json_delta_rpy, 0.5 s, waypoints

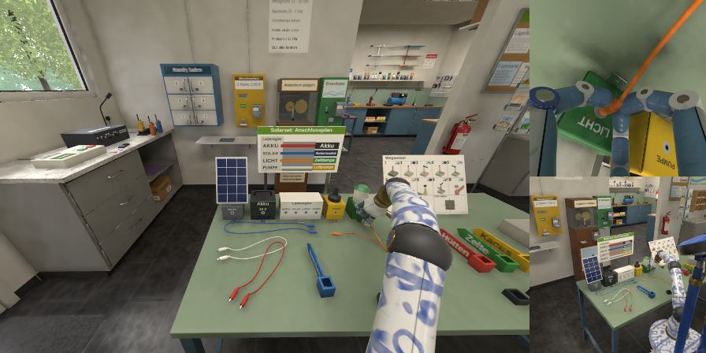R 672 -312 800, 46 0 -89, -13 99 -6, 7, tips 0 -15 134, 6 6 131, -7 8 131. Base. Camera 32 150 1331, 90 -1 -45, -1 -100 0

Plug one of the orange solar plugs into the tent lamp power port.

{"arm": {"position": {"x": 1.9, "y": 3.6, "z": 4.7}, "rotation": {"roll": 0.0, "pitch": -1.0, "yaw": -0.1}, "grip": 0.00, "thumb": {"thumb_x": 0.0, "thumb_y": 11.2, "thumb_z": -7.2}, "index": {"index_x": -8.3, "index_y": -6.9, "index_z": -6.9}, "middle": {"middle_x": 8.2, "middle_y": -9.1, "middle_z": -7.9}}, "base": {"forward": 0.1, "left": -0.1, "turn_left": 0.0}}
